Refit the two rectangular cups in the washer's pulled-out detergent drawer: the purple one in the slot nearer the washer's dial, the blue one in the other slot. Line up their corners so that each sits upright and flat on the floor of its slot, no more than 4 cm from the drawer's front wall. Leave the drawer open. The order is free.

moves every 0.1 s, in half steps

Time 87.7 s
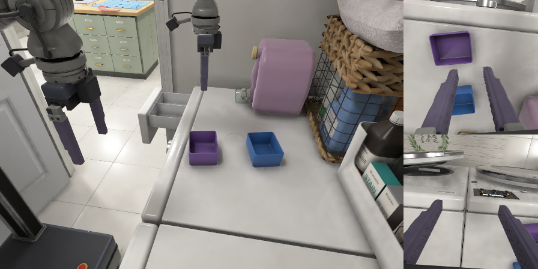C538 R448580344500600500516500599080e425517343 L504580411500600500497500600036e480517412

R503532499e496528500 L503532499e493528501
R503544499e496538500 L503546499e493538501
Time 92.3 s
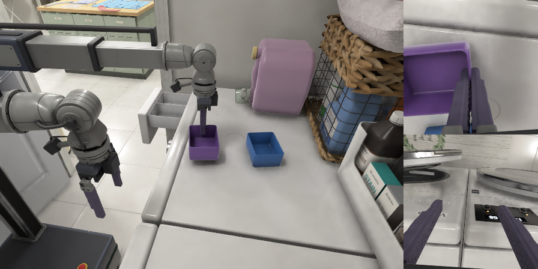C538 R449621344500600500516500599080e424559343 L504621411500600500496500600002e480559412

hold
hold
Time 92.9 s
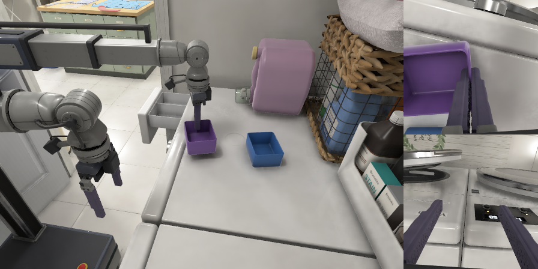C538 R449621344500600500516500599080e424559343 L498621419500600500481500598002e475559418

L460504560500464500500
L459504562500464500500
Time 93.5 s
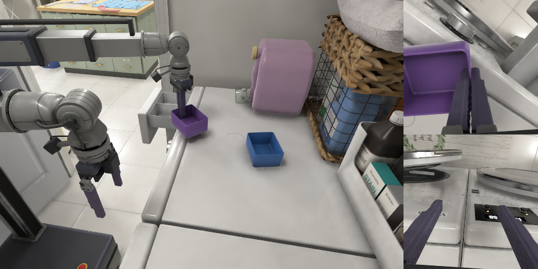C538 R449621344500600500516500599080e425559343 L484621439500600500443500582002e461559435

L457504561500464500500
R501504498 L459504562500464500500
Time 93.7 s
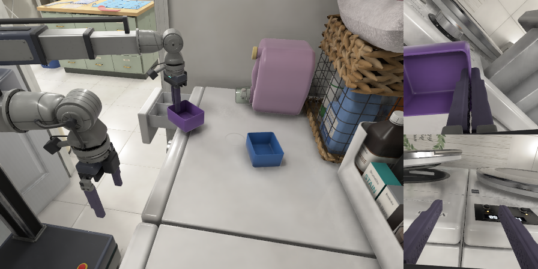C538 R449621344500600500516500599080e425559343 L479621446501600500432500573002e456559440

L459504562500466500500
L460504560501466503500
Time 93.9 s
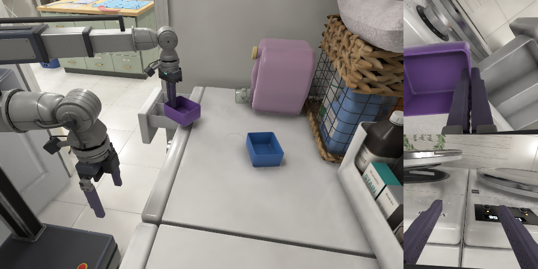C538 R448621344500600500516500599080e424559343 L474621453500600500423500564002e451559446

L458504559501464503500
L460504560502464501500
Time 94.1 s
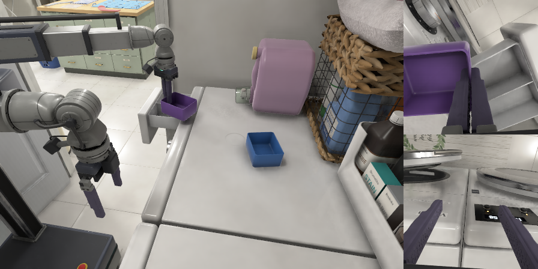C538 R448621344500600500516500599080e424559343 L469621459500600500415500552002e448559451

L459504562500464500500
L460504560500464500500
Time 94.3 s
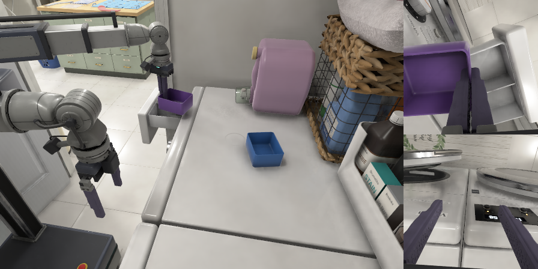C538 R448621344500600500516500599080e424559343 L465621466500600500408500540002e443559457

L458504559500464500500
L459504557502466501500
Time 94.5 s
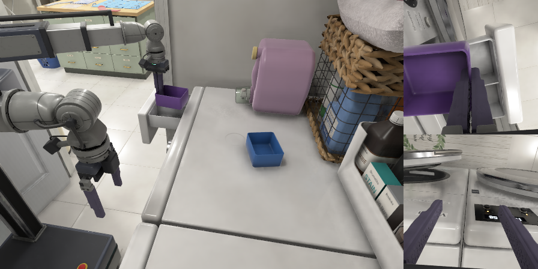C538 R448621344500600500516500599080e424559343 L460621473500600500404500527002e438559462

L468502544502474501500
L481502530502482501500
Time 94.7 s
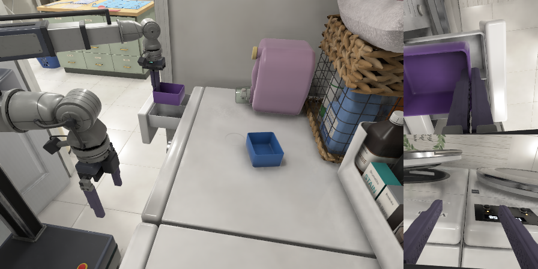C538 R448621344500600500516500599080e424559343 L456621477500600500402500518002e435559466

L491502516500490500500
hold
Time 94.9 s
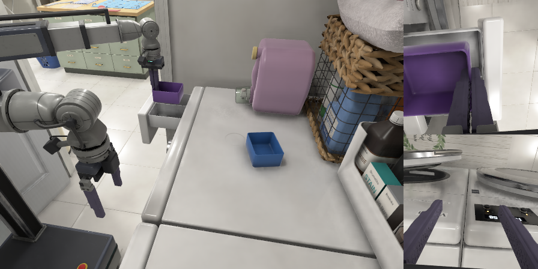C538 R448621344500600500516500599080e424559343 L455621479500600500401500515002e434559468

hold
hold
L506502497
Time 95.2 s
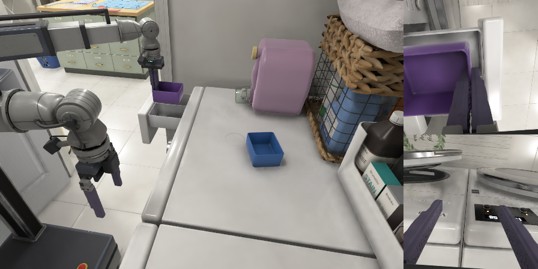C538 R448621344500600500516500599080e424559343 L455621478500600500401500516002e434559468

L508502493
L507502495501502498500
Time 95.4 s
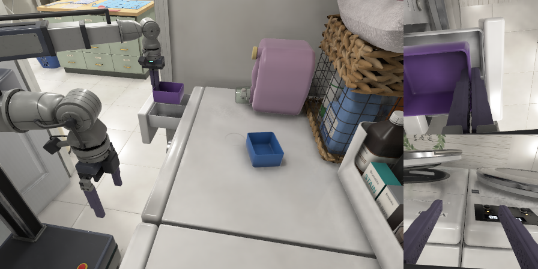C538 R448621344500600500516500599080e424559343 L456621478500600500401500516002e434559468

hold
L501502498500500500500
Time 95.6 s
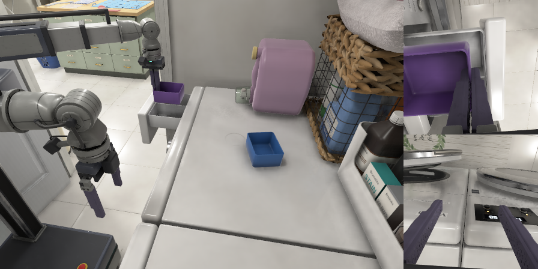C538 R448621344500600500516500599080e424559343 L456621478501600500401501516002e434559468

hold
L503504499
R503512499e496508500 L503510499e496508500
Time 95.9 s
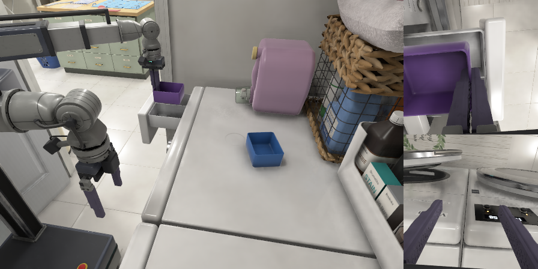C538 R448621344500600500516500599080e424559343 L456621478500600500401500516002e434559468

R503526499e496522500 L503524499e496522500
R503540499e496536500 L501540498e496536500
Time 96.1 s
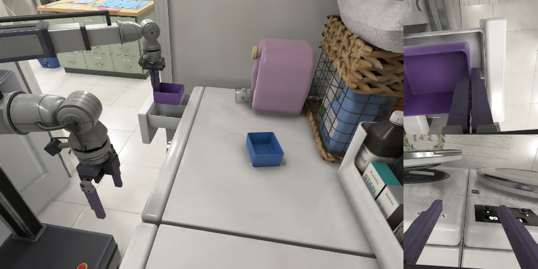C538 R449623344500600500516500599080e425561343 L456623478500600500401500516002e434561468

R501552498e496542500 L501552498e496542500
R501562498e496544500 L503560499e496544500
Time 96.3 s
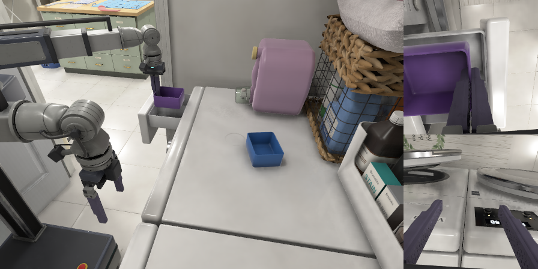C538 R449628344500600500516500599080e425566343 L456628478500600500401500516002e434566468

R501560498e496544500 L503560499e496544500
R503562499e496544500 L501560498e495544502
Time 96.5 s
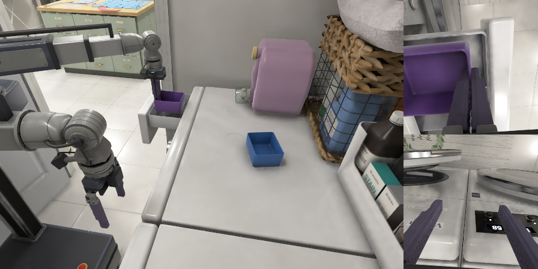C538 R448633344500600500516500599080e424571343 L457633478500600500401500516002e434571468

R503560499e496544500 L501560498e495544502
R503562499e496544500 L503562499e496544500
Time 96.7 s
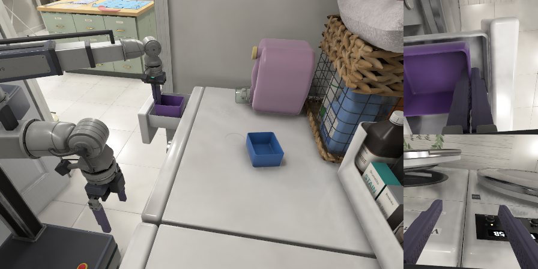C538 R449638344500600500516500599080e425576343 L456638478500600500401500516002e434576468

R501560498e496544500 L503560499e496544500
R501562498e496544500 L501560498e496544500
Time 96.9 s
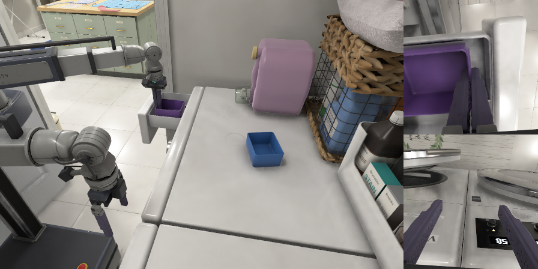C538 R449643344500600500516500599080e425581343 L457643478500600500401500516002e434581468

R501554498e496542500 L501554498e496542500
R503542499e496538500 L503542499e496538500
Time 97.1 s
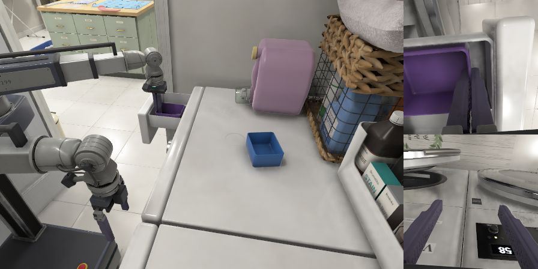C538 R448648344500600500516500599080e424586343 L456648478500600500401500516002e434586468

R503524499e497520501 Le496520500
Re496504500
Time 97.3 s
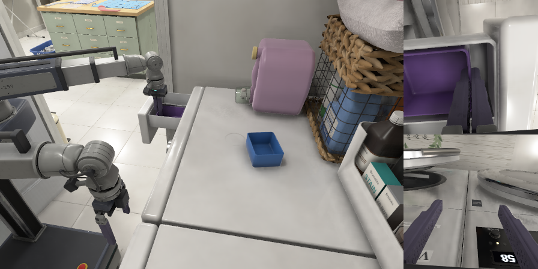C538 R449650344501600500516500599080e425588343 L457650478500600500401500516002e434588468

hold
L501504498
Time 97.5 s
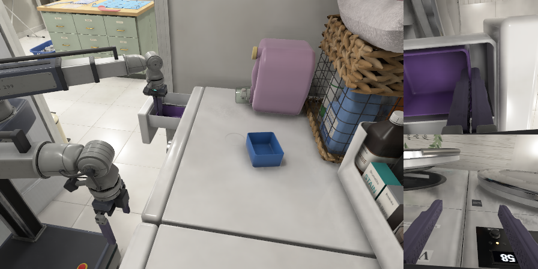C538 R449650344500600500516500599080e425588343 L457650478500600500401500516002e434588468

hold
L501504498500500500511
hold
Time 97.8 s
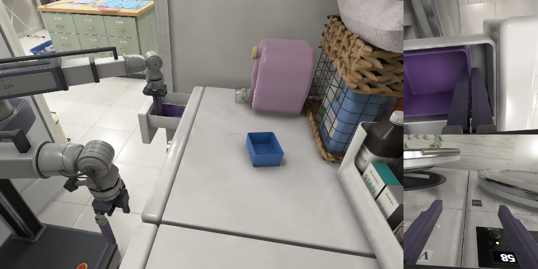C538 R449650344500600500516500599080e425588343 L456650478500600500401500516002e434588468

hold
hold
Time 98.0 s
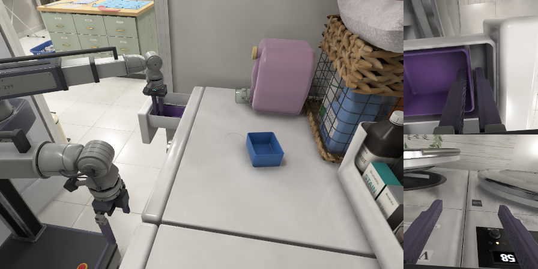C538 R449650344500600500516500599080e425588343 L456650478500600500401500516013e434588468

hold
L502504501
hold
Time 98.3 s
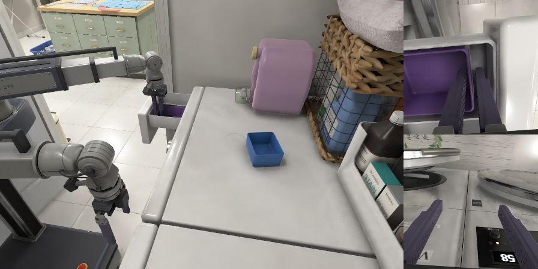C538 R449650344500600500516500599080e425588343 L456650478500600500401500516013e434588468

hold
hold
R501502498 L501502498
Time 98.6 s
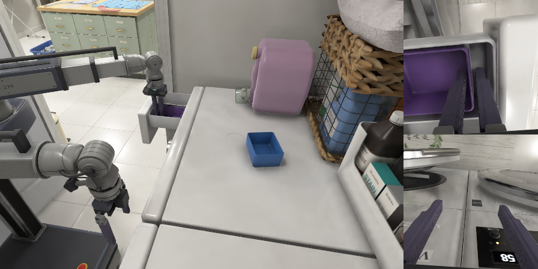C538 R449650344500600500516500599080e425588343 L456650478500600500401500516013e434588468

R501494498e496490500 L501492498e497490498
R501480498e496476500 L501480498e497476498
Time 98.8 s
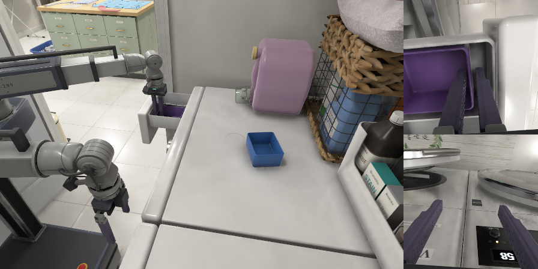C538 R449649344500600500516500599080e424587343 L456649478500600500401500516013e434587468

R503466499e496464500 L503466499e496464500
R503456499e497458501 L503454499e496458500
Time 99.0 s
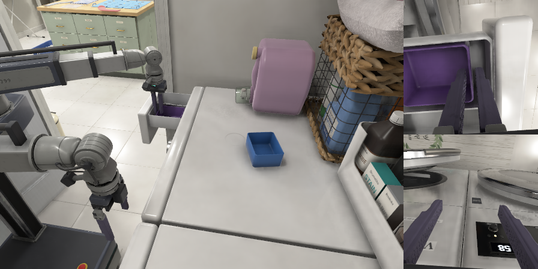C538 R449644344500600500516500599080e424583343 L456644478500600500401500516013e434583468

R501446498e495456502 L503446499e496456500
R501446498e495456502 L501446498e496456500
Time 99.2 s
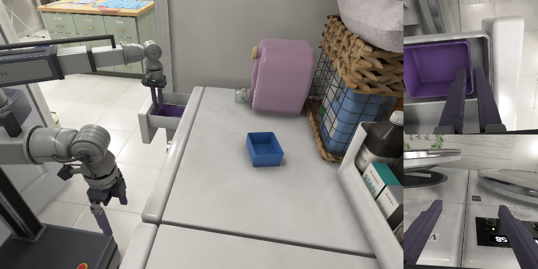C538 R449639344500600500516500599080e424578343 L456639478500600500401500516013e434578468

R503446499e496456500 L501444498e496456500
R503448499e497456501 L501446498e496456500
